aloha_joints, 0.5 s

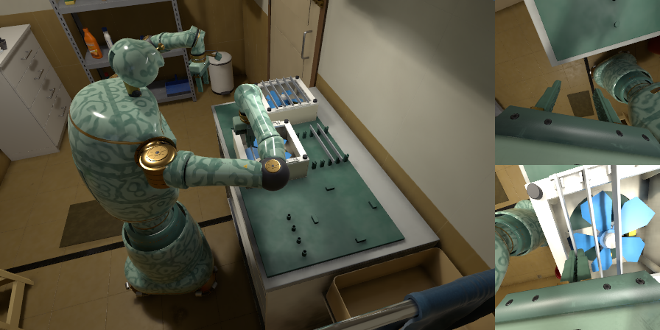R joints 102 42 -75 121 141 -127 51, 440 -155 947, 0 2 -100, 96 -29 0, 3. L joints 109 58 -73 122 155 -135 -106, 429 249 994, 0 0 -100, -69 -72 0, 60. Torso joints 212. Base. Camera 75 -841 1659, 31 61 -73, 87 -49 -4
[1.906, 1.009, -1.273, 2.137, 2.698, -2.359, -1.857, 0.55, 1.788, 0.731, -1.306, 2.106, 2.468, -2.217, 0.894, 0.03, 0.212, 0.000, 0.000, 0.000]

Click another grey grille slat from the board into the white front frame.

[1.905, 1.009, -1.273, 2.136, 2.698, -2.359, -1.857, 0.55, 1.782, 0.720, -1.321, 2.103, 2.454, -2.220, 0.902, 0.00, 0.212, 0.000, 0.000, 0.000]
